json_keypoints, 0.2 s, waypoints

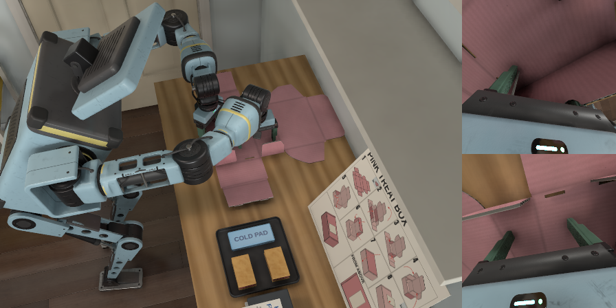R 629 -32 16, 2 -1 -100, -100 -10 -2, 108. L 479 42 20, -1 0 -100, -63 -77 1, 84. Base. Camera 447 -999 1271, 6 59 -80, 99 -13 -3
{"right": {"points": [626.8, -30.7, 135.8, 692.6, -25.9, 17.0, 565.5, -38.2, 14.7]}, "left": {"points": [480.5, 42.0, 140.3, 446.0, 1.7, 20.7, 511.9, 82.4, 19.9]}, "base": [0.0, 0.0, 0.000]}

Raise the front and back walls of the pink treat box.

{"right": {"points": [625.4, -29.7, 131.7, 693.7, -25.1, 14.2, 566.5, -37.6, 9.4]}, "left": {"points": [482.0, 42.4, 126.3, 447.4, 2.3, 6.7, 513.0, 83.1, 5.9]}, "base": [0.0, -0.1, 0.000]}
